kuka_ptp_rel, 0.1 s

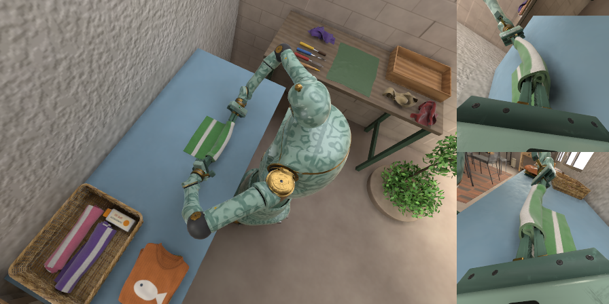R joints 101 49 -141 107 19 40 166, 404 -110 71, 0 95 -33, 85 17 50, 6. L joints 96 56 -133 105 2 43 148, 407 133 71, 0 -95 -32, -47 28 -84, 7. Torso joints 277. Base. Camera 232 576 1148, 9 -43 -90, -90 -43 12

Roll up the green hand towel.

R: PTP_REL {A1 0.00, A2 -0.43, A3 -0.70, A4 0.55, A5 0.43, A6 -1.77, A7 0.63}
R: GRIP(4.8)
L: PTP_REL {A1 0.74, A2 -0.37, A3 -1.45, A4 0.92, A5 0.32, A6 -2.17, A7 2.03}
L: GRIP(4.6)
